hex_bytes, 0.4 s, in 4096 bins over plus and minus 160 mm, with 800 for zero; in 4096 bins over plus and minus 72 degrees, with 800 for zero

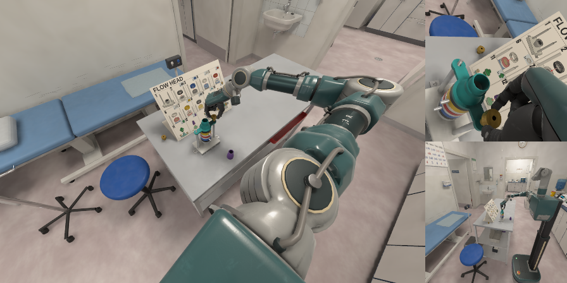R 4 476 470, -1 100 -1, -98 0 18, 11, tips 16 28 124, 15 65 125, 7 44 65, -10 42 58, -22 41 53. Base. Head -49 55. Camera 1513, 0 82 57, 100 0 0

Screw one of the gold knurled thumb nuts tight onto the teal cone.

80E80080D800800800FFF7F58257F78057E47F98017FC7EB800800800800800800800800800800800
